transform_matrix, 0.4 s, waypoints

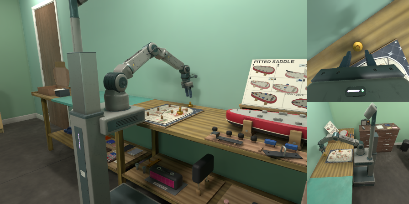R 744 -88 97, 18 -10 -98, -47 -88 0, 42. Base. Camera -701 -966 421, 73 65 -22, 66 -75 -3
matrix: 0.864 -0.469 0.181 0.744 -0.458 -0.883 -0.100 -0.088 0.207 0.003 -0.978 0.097; gripper: 0.042
base: 0.000 0.000 0.000

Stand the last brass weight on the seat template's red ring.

matrix: 0.864 -0.469 0.182 0.755 -0.458 -0.883 -0.100 -0.094 0.208 0.003 -0.978 0.037
